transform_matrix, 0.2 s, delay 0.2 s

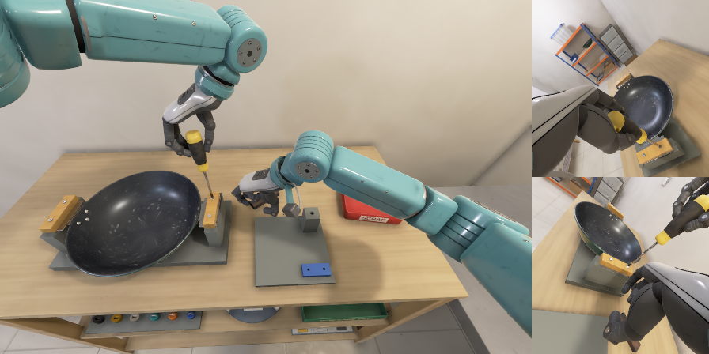R 459 2 142, 0 0 -100, 48 88 0, 23, tips 16 21 106, 17 73 108, 6 44 74. L 513 124 295, 0 0 -100, 14 -99 0, 22, tips 15 -26 124, 24 -64 126, 6 -63 125. Base. Head -3 46. Camera 144 -4 577, 70 -4 -72, -5 -100 0
right matrix: -0.876 0.482 -0.002 0.459 0.482 0.876 -0.001 0.002 0.001 -0.002 -1.000 0.142; gripper: 0.023; thumb: 0.016 0.021 0.106; index: 0.017 0.073 0.108; middle: 0.006 0.044 0.074
left matrix: 0.990 0.138 0.000 0.513 0.138 -0.990 0.004 0.124 0.001 -0.004 -1.000 0.295; gripper: 0.022; thumb: 0.015 -0.026 0.124; index: 0.024 -0.064 0.126; middle: 0.006 -0.063 0.125
base: 0.000 0.000 0.000
head: -0.051 0.798

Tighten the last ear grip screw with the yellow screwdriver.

right matrix: -0.876 0.482 -0.002 0.459 0.482 0.876 -0.002 0.003 0.001 -0.002 -1.000 0.142; index: 0.017 0.074 0.108
left matrix: 0.712 -0.702 -0.005 0.515 -0.702 -0.712 -0.003 0.121 -0.001 0.006 -1.000 0.291; gripper: 0.008; thumb: 0.017 -0.047 0.118; index: 0.021 -0.051 0.122; middle: 0.006 -0.055 0.122
